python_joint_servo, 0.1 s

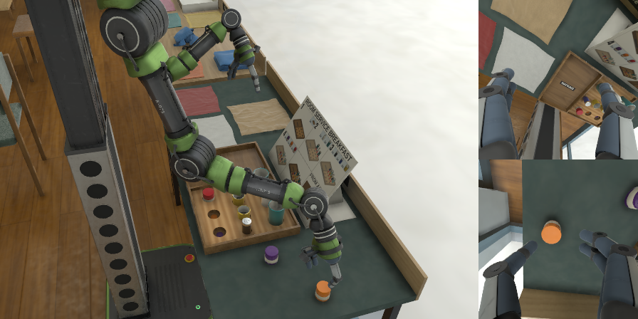R joints 30 12 73 -30 -56 -129, 493 -513 97, -1 1 -100, -33 95 1, 65, tips 0 -42 146, 12 41 147, -12 40 147. L joints 16 -1 123 40 -106 121, 447 252 303, 0 0 -100, 50 -87 0, 126, tips 0 75 145, 12 -74 147, -12 -74 147. Torso joints 811. Base. Camera 101 -1199 1135, 17 76 -63, 97 -22 -1
right.servo_j([0.528, 0.204, 1.268, -0.523, -0.983, -2.246])
right.gripper.move(0.065)
right.move_thumb(0.000, -0.042, 0.146)
right.move_index(0.012, 0.041, 0.147)
right.move_middle(-0.012, 0.040, 0.147)
left.servo_j([0.274, -0.015, 2.143, 0.705, -1.845, 2.116])
left.gripper.move(0.126)
left.move_thumb(0.000, 0.075, 0.145)
left.move_index(0.012, -0.074, 0.147)
left.move_middle(-0.012, -0.074, 0.147)
torso.move(0.811)
base.move(0.000, 0.000, 0.000)

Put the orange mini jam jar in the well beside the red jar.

right.servo_j([0.540, 0.267, 1.074, -0.576, -0.863, -2.162])
right.gripper.move(0.066)
right.move_thumb(0.000, -0.041, 0.146)
right.move_middle(-0.012, 0.041, 0.147)
left.servo_j([0.275, -0.016, 2.144, 0.705, -1.846, 2.116])
